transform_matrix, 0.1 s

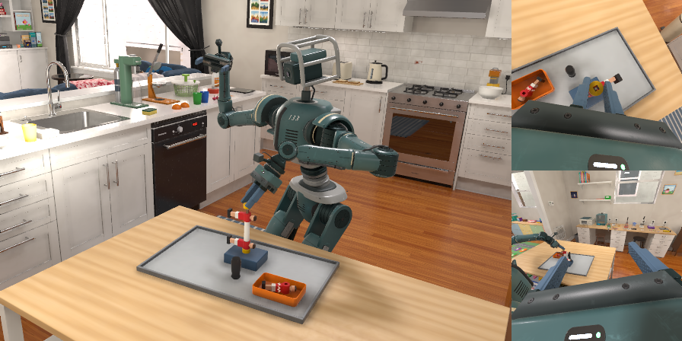R 298 -359 557, 67 73 -7, 73 -65 21, 110. L 482 360 217, 64 -7 -77, -9 -100 1, 25. Base. Camera 1136 1557 792, -47 -82 -32, -87 48 4
right matrix: -0.111 0.730 0.675 0.298 0.194 -0.650 0.735 -0.359 0.975 0.213 -0.070 0.557; gripper: 0.110
left matrix: 0.764 -0.088 0.639 0.482 -0.060 -0.996 -0.066 0.360 0.643 0.012 -0.766 0.217; gripper: 0.025
base: 0.000 0.000 0.000

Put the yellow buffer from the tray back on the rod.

left matrix: 0.764 -0.089 0.639 0.481 -0.060 -0.996 -0.066 0.361 0.643 0.012 -0.766 0.215; gripper: 0.020
